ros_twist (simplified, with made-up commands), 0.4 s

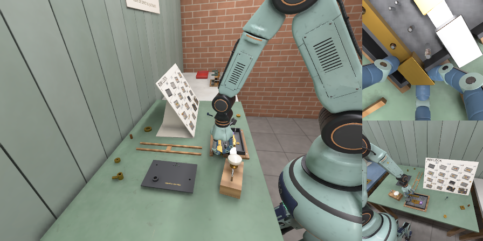R 299 -136 30, -1 -6 -100, -40 92 -6, 27, tips 0 -39 146, 12 7 146, -10 6 146. Base. Camera 335 460 524, 20 -85 -49, -98 -19 -6

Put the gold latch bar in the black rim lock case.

twist: {linear: {x: 0.000, y: 0.000, z: -0.008}, angular: {x: 0.00, y: 0.00, z: 0.00}}
gripper: {position: 0.012}
thumb: {thumb_x: 0.000, thumb_y: 0.000, thumb_z: 0.000}
index: {index_x: 0.000, index_y: 0.000, index_z: 0.000}
middle: {middle_x: 0.000, middle_y: 0.000, middle_z: 0.000}
cmd_vel: {linear: {x: 0.000, y: 0.000}, angular: {z: 0.000}}
